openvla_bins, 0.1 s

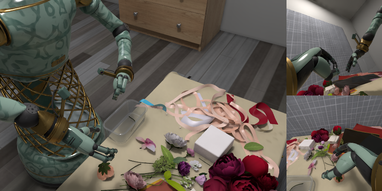R -101 120 670, 50 12 86, 61 66 -44, 67, tips 13 -1 104, 18 78 106, 4 79 106. L -83 10 762, -22 87 -45, -34 36 87, 0, tips 14 -33 90, 16 -43 91, 5 -37 57. Camera 1069, -1 -76 -65

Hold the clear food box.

126 133 131 115 123 134 211 128 128 128 128 128 128 128 128 128 128 128 128 128 128 128 0 128 128 128 128 128 128 128 128 128
